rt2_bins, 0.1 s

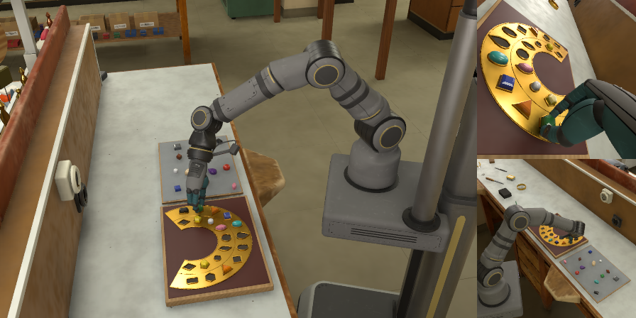R 483 244 29, 0 3 -100, 13 99 3, 7, tips 13 26 104, 13 52 105, 6 38 55. Base. Camera 155 1106 808, 20 -79 -57, -97 -23 -3

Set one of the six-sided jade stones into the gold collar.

0 128 128 128 128 128 128 255 128 127 129 128 129 129 128 128 128 128 128 128
